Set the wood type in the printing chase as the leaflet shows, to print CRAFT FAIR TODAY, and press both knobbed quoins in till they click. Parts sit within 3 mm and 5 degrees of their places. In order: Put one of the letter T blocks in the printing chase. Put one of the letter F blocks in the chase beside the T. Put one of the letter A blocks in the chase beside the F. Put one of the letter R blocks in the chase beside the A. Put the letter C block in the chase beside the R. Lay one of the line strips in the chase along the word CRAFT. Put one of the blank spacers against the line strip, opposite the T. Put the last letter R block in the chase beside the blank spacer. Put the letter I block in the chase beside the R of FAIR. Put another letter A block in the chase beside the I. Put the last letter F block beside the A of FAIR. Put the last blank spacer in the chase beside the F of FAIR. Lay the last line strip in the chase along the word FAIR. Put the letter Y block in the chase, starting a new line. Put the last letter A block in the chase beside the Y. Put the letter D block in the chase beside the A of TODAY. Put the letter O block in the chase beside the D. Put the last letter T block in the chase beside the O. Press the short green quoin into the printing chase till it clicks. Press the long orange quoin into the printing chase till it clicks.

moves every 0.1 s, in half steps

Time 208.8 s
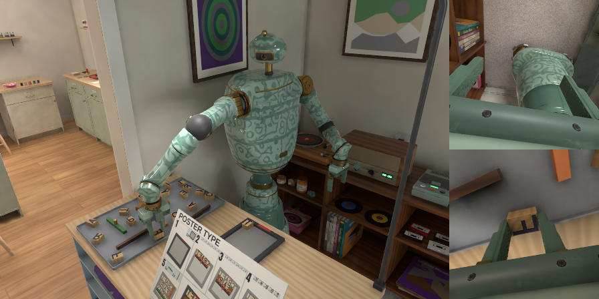C525 R425704501500600500579500561039e474598508 L634720598500600499423499436110e638668671

R500446500
R500452500
R499472503
R500490500
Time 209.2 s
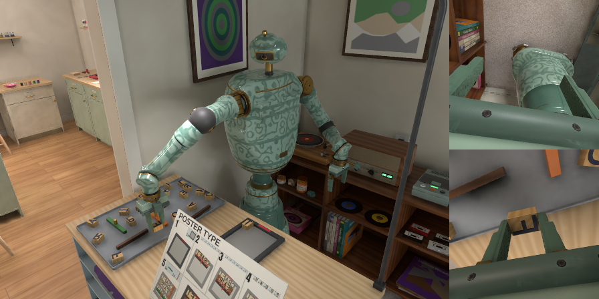C525 R425696501500600500579500561039e478591507 L634720598500600499423499436110e638668671

hold
hold
hold
R499500503e507512495
Re523524488
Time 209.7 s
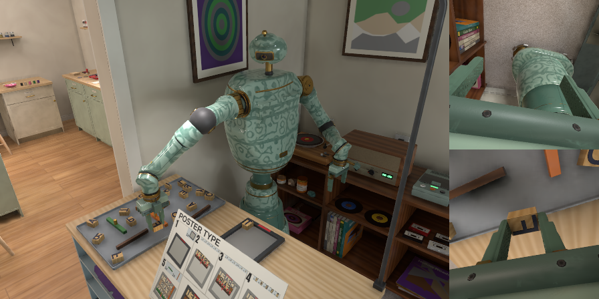C525 R425696501500600500579500561039e479592507 L634720598500600499423499436110e638668671

R501500502e532536487
Re532542487
R501502502e530544490
R499502503e531552492
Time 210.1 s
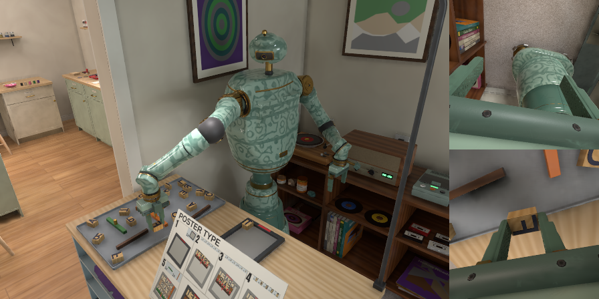C525 R425696501500600500579500561039e486601504 L634720598500600499423499436110e638668671

Re528548495
hold
hold
R529500503
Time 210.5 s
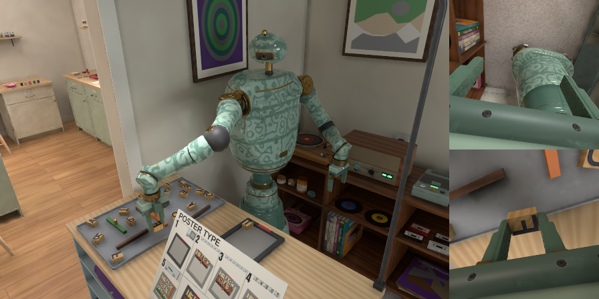C525 R425696500500600500579500561039e489607504 L634720598500600499423499436110e638667671

R560498504502498499500
R592496504
R615498508501496497500
R622498509
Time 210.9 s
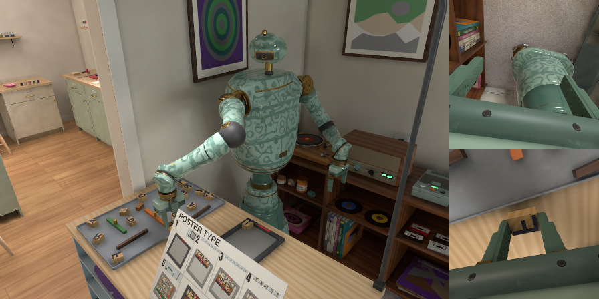C525 R443696501500600500578500563039e506603503 L634720598500600499423499436110e638667671

R624498509502496499500
R624500509
R623500507502496499500
R623498507
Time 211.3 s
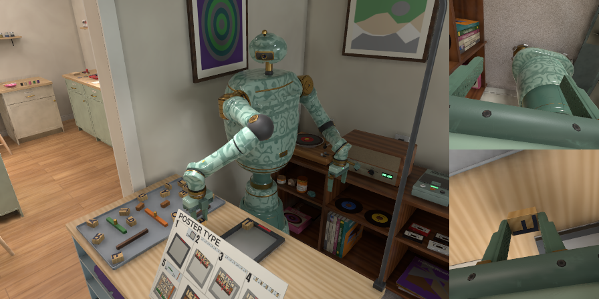C525 R471696502500600500576500565039e530599508 L634720598500600499423499436110e638667671

R621498507500496500500
R622498509
R622500509500496500500
R619502506
